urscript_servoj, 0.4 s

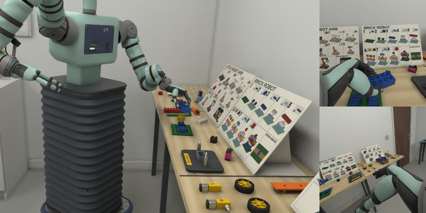R joints 120 57 138 115 -49 -121 -58, 312 -433 265, 20 82 -54, 97 -24 0, 81, tips 13 -10 103, 18 89 104, 3 90 105. L joints 26 13 -37 109 13 -106 145, 511 82 132, 55 -39 -74, -58 -82 0, 28, tips 13 -18 104, 18 -58 106, 4 -59 106. Torso joints 300. Base. Camera 1059 -978 464, -51 81 -28, 83 55 7
servoj([2.0955, 1.0029, 2.4082, 2.0006, -0.8612, -2.1096, -1.0171]) # right
rq_move(0) # right
set_thumb([0.013, -0.010, 0.103]) # right
set_index([0.018, 0.089, 0.104]) # right
set_middle([0.003, 0.090, 0.105]) # right
servoj([0.4605, 0.2355, -0.6379, 1.9034, 0.2208, -1.8419, 2.5289]) # left
rq_move(167) # left
set_thumb([0.013, -0.018, 0.104]) # left
set_index([0.018, -0.058, 0.106]) # left
set_middle([0.004, -0.059, 0.106]) # left
set_torso([0.300])
set_base([0.000, 0.000, 0.0000])

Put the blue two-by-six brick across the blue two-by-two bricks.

servoj([2.0932, 1.0061, 2.4094, 1.9947, -0.8626, -2.1097, -1.0139]) # right
servoj([0.4621, 0.2325, -0.6388, 1.9022, 0.2200, -1.8446, 2.5290]) # left
rq_move(214) # left
set_thumb([0.013, -0.026, 0.103]) # left
set_index([0.017, -0.054, 0.105]) # left
set_middle([0.004, -0.056, 0.105]) # left
set_base([-0.010, 0.087, -0.1405])
